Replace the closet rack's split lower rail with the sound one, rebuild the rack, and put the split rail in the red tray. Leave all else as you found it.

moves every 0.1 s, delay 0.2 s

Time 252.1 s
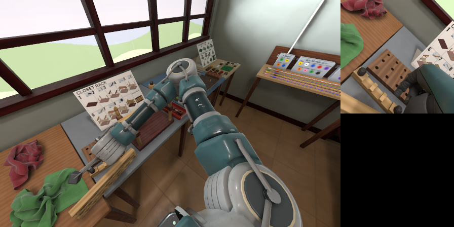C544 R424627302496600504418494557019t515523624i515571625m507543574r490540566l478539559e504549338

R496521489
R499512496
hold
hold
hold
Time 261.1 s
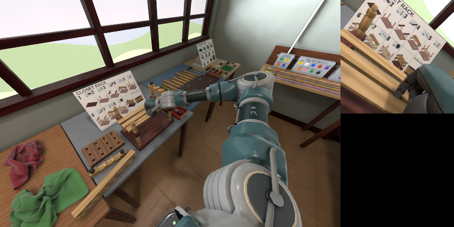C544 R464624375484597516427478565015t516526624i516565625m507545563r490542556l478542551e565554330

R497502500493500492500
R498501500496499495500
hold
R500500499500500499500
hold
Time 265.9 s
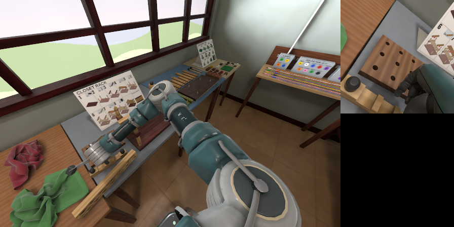C544 R408651316500600500434500575019t515523624i515571626m506543573r490540566l478539559e491565333

hold
R500500499
R501505499t500495500i500504500
R501511499
R502518499501501500500t500496500
R502521498
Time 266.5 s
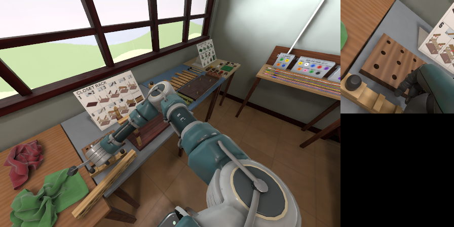C544 R408653316499600500434500575020t515522624i515572626m506543573r490540566l478539559e490566333

R501519499m500500501
R501513499
R501506500
R501502499
R500500499
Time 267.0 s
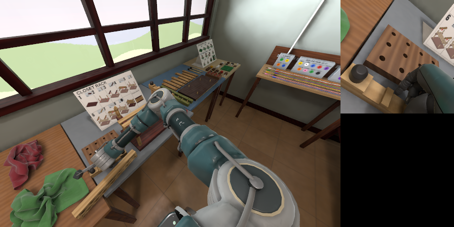C544 R409662316499600501435499576026t515518624i515575626m506543574r490540566l478539559e489572331

hold
hold
Rt500505500i500494500
hold
Rt500505500i500494500
Rt500504500i500494500
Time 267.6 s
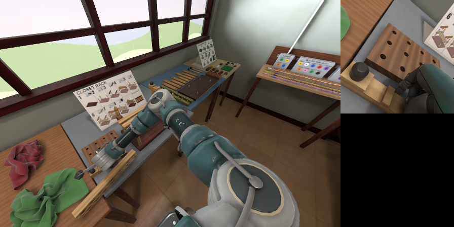C544 R409662316499600501435499576022t515520624i515572626m506543574r490540566l478539559e489573331

Rt500504500i500498500
Rt500504500
Rt500501500i500495499
Rt500506498i501489497m500500498r500500499l501500499
Rt501511497i502484496m500500497r500500497l501500497
Rt501515496i502484495m500500497
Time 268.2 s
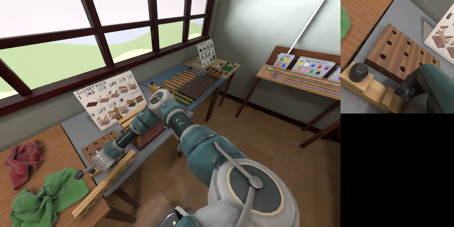C544 R409662316499600501435499576015t515525625i515567626m506543574r490540566l478539559e489573331

Ri502486496m500500497r500500497l501500497
Rm500500497r500500497l501501497
Rm500500497
Rm500500497r500500497l500500498
Rm500500497r500500497l500500498
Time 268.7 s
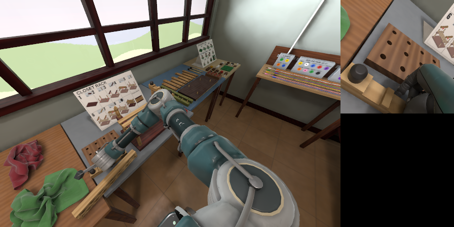C544 R409662316499600501435499576014t515525624i515565625m506543570r490540562l479539555e489573331

hold
Rm500500497r500501498l500501498
hold
R500495499e498495500
R500488499m500501498r499501499l500501499e498490501
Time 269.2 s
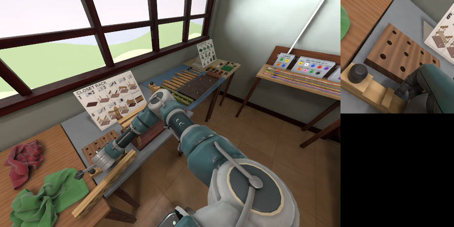C544 R409662316499600501435499576014t515525624i515565625m506543565r490541558l479540552e489573331

R499477500500502500500e500483503
R500467502500505499500
R499456504500510500500m500501499r500501499l500501500
R499451506500515500500
R498450507500519500500e495475499
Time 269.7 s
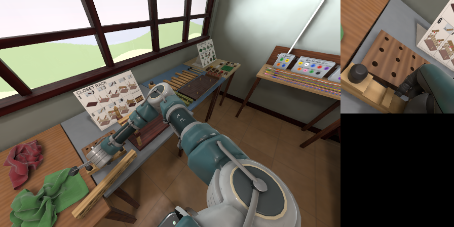C544 R409652317500600501438499579014t515525624i515565625m506544563r490542557l478541551e489567332

R499452507500520499500
R500456508501520499500
R502460509500520500500
R503461511500521500500e498481498
R505462512500521500500
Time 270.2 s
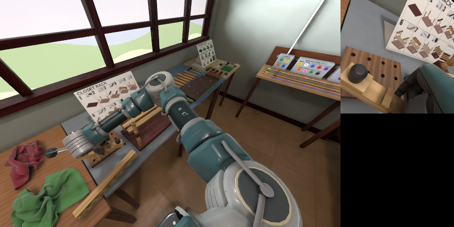C544 R409630321499600501467499594015t515525624i515565625m506545562r490542556l478542551e489556333

R506464512501520499500
R507465513501520500500
R509467515500520500500
R511467517500520500500
R512468518500520499500e503485499
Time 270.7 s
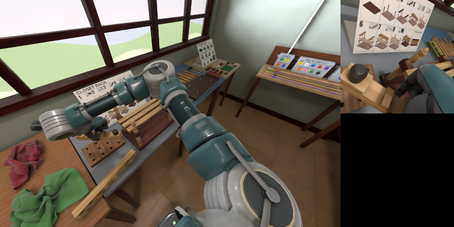C544 R412610328499600501503499600015t515525624i515565625m506545562r490542556l478542551e488547332

R513469519500521499500e503477497
R515469520500521500500e504470495
R517470523501520500500e506468494
R520475526501519500500e508470494
R522483529500519500500e510481498
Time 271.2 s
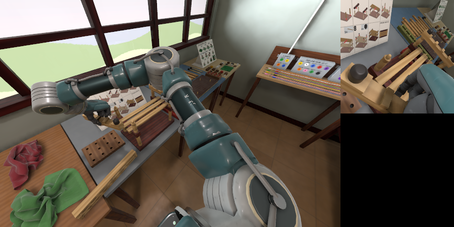C544 R418597337499600501534500594015t515525624i515565625m506545562r490542556l478542551e490537331

R524496530500517500500e511495503
R523510529500515499500
R518518522500511499500
R510519512501507500500
R504513503
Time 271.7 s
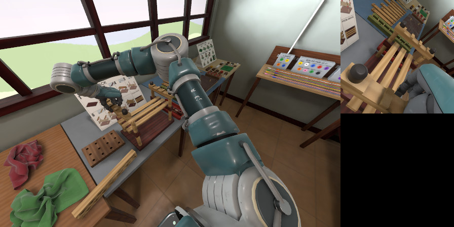C544 R429591352499600501562500579015t515525624i515565625m506545562r490542556l478542551e496530331

R501507499
hold
hold
hold
R501499498
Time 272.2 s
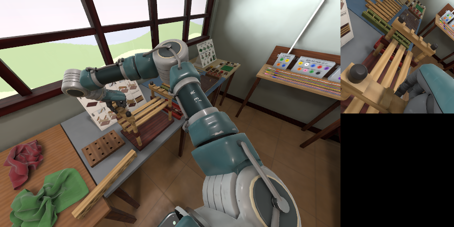C544 R432597355499600502566499575015t515525624i515565625m506545562r490542556l478542551e497533332

R503501499499500500500
R504502500499501500500
R504504500
R503504500
R502504499
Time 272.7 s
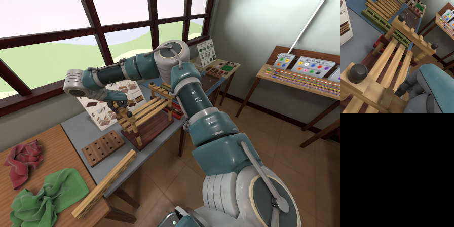C544 R433598356499600501567500574015t515525624i515565625m506545562r490542556l478542551e497534333

R501503499
R500502498
R500501498
R500501498
R500502498
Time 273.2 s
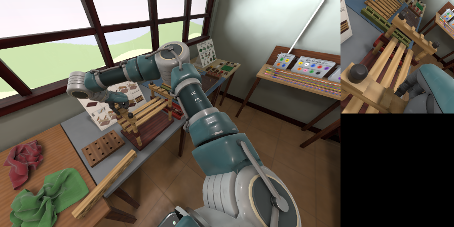C544 R433600356499600501567500574015t515525624i515565625m506545562r490542556l478542551e498535333

R500502499
R500502499
R500502498
R500503498
R500504498
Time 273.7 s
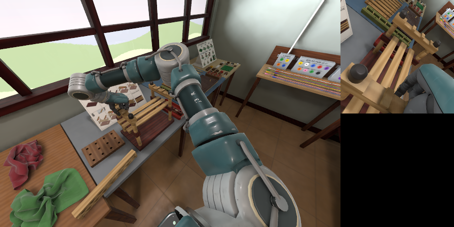C544 R433602356499600501567500574015t515525624i515565625m506545562r490542556l478542551e498536333

R500504499
R500503498
hold
R500500498
hold
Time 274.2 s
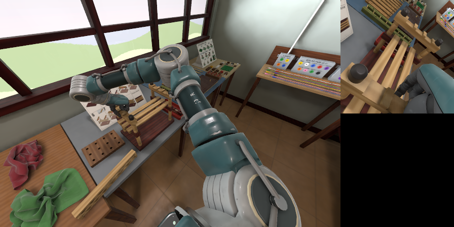C544 R433604356499600501567500574015t515525624i515565625m506545562r490542556l478542551e498537333

hold
Rt501508498i501493498
Rt501500500i500499500
R500500499t500499500i500501500
Rt500498500i500501500
Rt500498500i500502500
Rt500498500i500503500
Rt500494500i500508500m500499504r500500503l501498502
Rt500496500m500498507r500499504l500499502
Rm500499508r500497504l501498505
Rm500499507r500499505l500499503
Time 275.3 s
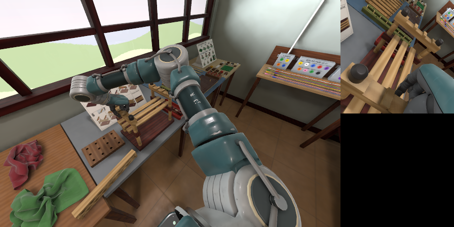C544 R433604356499600501567500574022t515521624i515570625m506545563r490542557l478542551e497537333

Rm500500505r500499505l501498503
R501499499r500500504l501499503
hold
R501498499m500500501r500500502l500500502
R500496499
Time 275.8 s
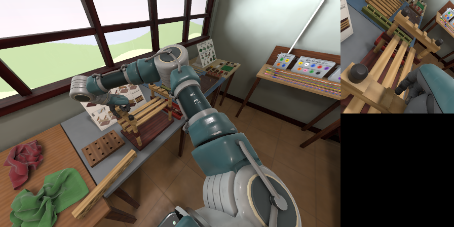C544 R433604356499600501567500574026t515518624i515575625m506543573r490540564l479539557e498537333

R500493499l500500501
R500488498e500492498
R500481496
R498474489500496500500
R496470480500490500500
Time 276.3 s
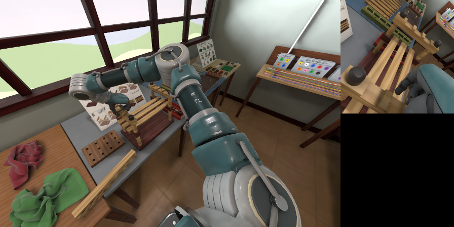C544 R434601356499600501567500574026t515518624i515575625m506543574r490540566l479539559e498535333

R494472472501485500500
R492479465501482500500
R491488462501480499500
R491497462501480499500e498492496
R492506464500481499500e497495497
